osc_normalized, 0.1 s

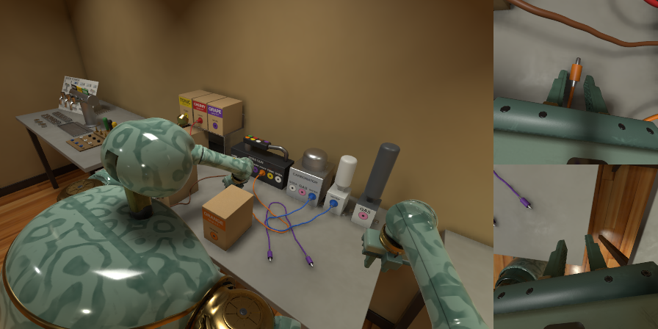R 495 -390 202, 24 8 -97, 34 -94 1, 30. L 682 260 29, 19 50 -84, 94 -35 0, 28. Base. Camera -45 -348 732, 70 50 -51, 60 -80 4

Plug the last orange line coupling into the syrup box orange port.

[0.000, 0.000, 0.000, 0.000, 0.000, 0.000, 0.45, 0.005, 0.013, -0.025, 0.000, 0.000, 0.000, 0.49, 0.000, 0.000, 0.000]
